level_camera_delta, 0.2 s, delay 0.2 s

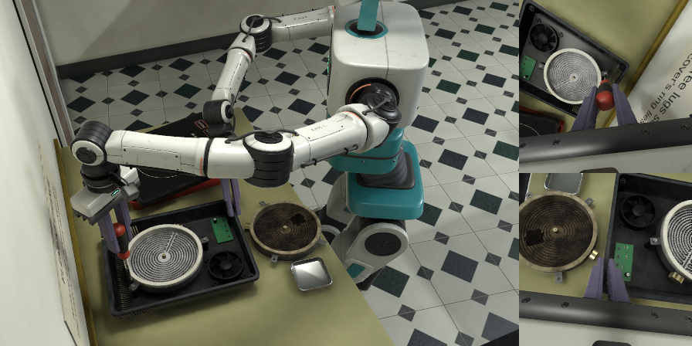R -63 979 923, 15 87 -48, -95 0 -31, 8. L -286 823 691, 0 100 0, -54 0 -84, 27. Base. Camera 1035, 0 68 74, 100 0 0

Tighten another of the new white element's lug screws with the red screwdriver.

R500500500500499500498 L500513500500503500473 B500500500
